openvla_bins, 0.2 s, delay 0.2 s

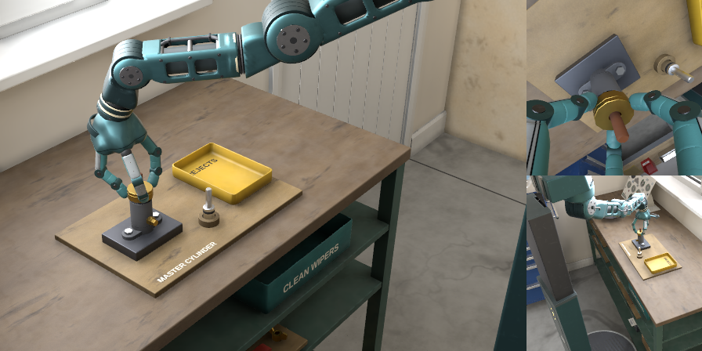R -219 23 1557, 26 84 47, 94 -12 -31, 40, tips 0 -30 152, 24 14 151, -24 14 151. Base. Camera 979, 2 -84 -54

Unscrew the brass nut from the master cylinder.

128 128 128 128 128 128 43 128 125 130 131 130 130 124 130 130 128 128 128
